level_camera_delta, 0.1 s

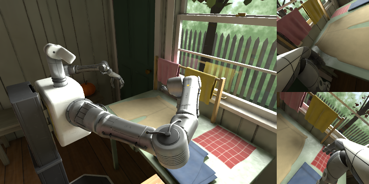R 238 535 769, 0 100 0, 77 0 64, 104, tips 9 -10 133, 25 112 135, 7 113 135, -11 113 131. L -213 674 1401, 1 100 0, -100 1 9, 51, tips 13 -17 134, 25 -84 135, 6 -84 135, -11 -85 131. Base. Camera 1598, -1 46 89, 100 2 0

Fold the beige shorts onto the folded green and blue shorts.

R500500500500500500500 L500500499500500500498t500499501i500500500m500501500r500500500
